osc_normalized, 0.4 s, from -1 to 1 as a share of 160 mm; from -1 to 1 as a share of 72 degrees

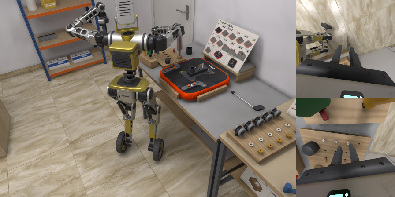R 490 -57 82, -1 0 -100, 42 91 0, 23. L 317 332 332, 0 0 -100, 98 18 0, 26. Base. Camera -1406 -651 1127, 73 28 -62, 30 -95 -7

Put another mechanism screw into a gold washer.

[0.029, 0.036, -0.049, 0.000, 0.000, 0.000, 0.59, 0.000, 0.000, 0.000, 0.000, 0.000, 0.000, 0.53, 0.000, 0.000, 0.000]
